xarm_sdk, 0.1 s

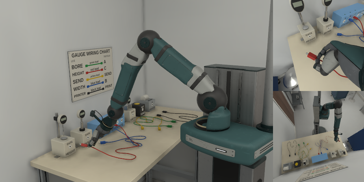R 337 -498 87, 67 -5 -74, -47 -80 -37, 0, tips 18 38 106, 19 53 108, 7 45 63. Base. Camera 931 569 626, -63 -74 -22, -76 65 -3
arm.set_servo_cartesian([337.0, -498.3, 86.7, -153.4, -33.6, -46.3])
arm.set_gripper_position(0)
arm.move_thumb(18.1, 37.9, 106.4)
arm.move_index(19.3, 52.7, 108.0)
arm.move_middle(6.7, 44.6, 63.1)
base.move(0.0, 0.0, 0.0)

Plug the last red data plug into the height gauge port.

arm.set_servo_cartesian([334.3, -523.0, 92.1, -144.8, -29.3, -61.8])
arm.move_thumb(20.1, 54.9, 95.4)
arm.move_index(22.3, 36.7, 96.0)
arm.move_middle(6.7, 44.6, 63.0)
